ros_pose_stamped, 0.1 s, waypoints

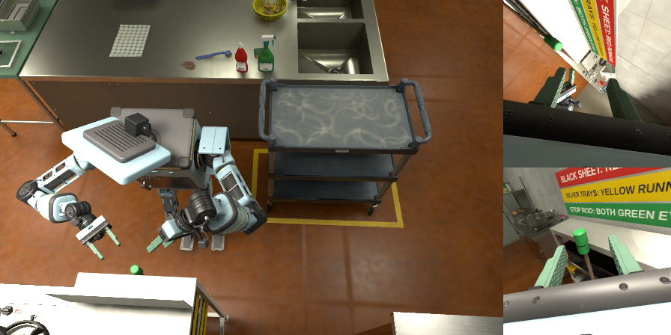R 451 -95 1237, 67 74 -7, 74 -67 1, 60. L 480 144 1415, 40 -69 -60, 48 -40 78, 60. Base. Camera 777 482 2444, -50 -6 -87, -6 100 -3
right_pose: {position: {x: 0.4508, y: -0.0948, z: 1.2367}, orientation: {x: -0.668, y: -0.299, z: -0.624, w: 0.275}}
right_gripper: {position: 0.0601}
left_pose: {position: {x: 0.4799, y: 0.1437, z: 1.4150}, orientation: {x: 0.834, y: 0.325, z: 0.068, w: 0.441}}
left_gripper: {position: 0.0600}
base: {forward: 0.0000, left: 0.0000, turn_left: 0.000}

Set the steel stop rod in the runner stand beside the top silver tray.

right_pose: {position: {x: 0.4375, y: -0.1256, z: 1.2567}, orientation: {x: -0.664, y: -0.322, z: -0.607, w: 0.296}}
left_pose: {position: {x: 0.4805, y: 0.1437, z: 1.4143}, orientation: {x: 0.833, y: 0.327, z: 0.067, w: 0.441}}
base: {forward: -0.0002, left: 0.0001, turn_left: 0.000}
